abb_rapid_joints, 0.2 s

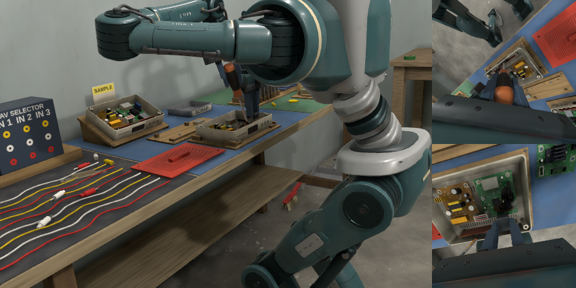R joints 95 30 -102 126 -91 80 -85, 315 -68 58, -1 0 -100, 1 -100 -1, 23. L joints 99 43 -81 134 -74 76 -142, 291 55 180, -2 -35 -94, 81 54 -22, 29. Torso joints 290. Base. Camera -393 971 376, 61 -73 -31, -78 -62 -8
T_ROB_R: MoveAbsJ [95.3,29.5,-101.7,125.7,-90.9,79.5,-85.0], vmax, fine, tool0;
T_ROB_R: g_MoveTo 23.1;
T_ROB_L: MoveAbsJ [98.8,42.6,-81.0,133.5,-74.4,76.0,-142.2], vmax, fine, tool0;
T_ROB_L: g_MoveTo 28.8;
Set_torso [290.5];
Set_base [0.0,0.0,0.0];

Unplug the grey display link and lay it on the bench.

T_ROB_R: MoveAbsJ [95.4,30.0,-101.6,126.0,-90.7,79.6,-85.3], vmax, fine, tool0;
T_ROB_R: g_MoveTo 0.0;
T_ROB_L: MoveAbsJ [98.4,42.2,-81.7,133.6,-75.2,75.8,-141.8], vmax, fine, tool0;
T_ROB_L: g_MoveTo 0.0;
Set_base [0.0,0.2,0.0];
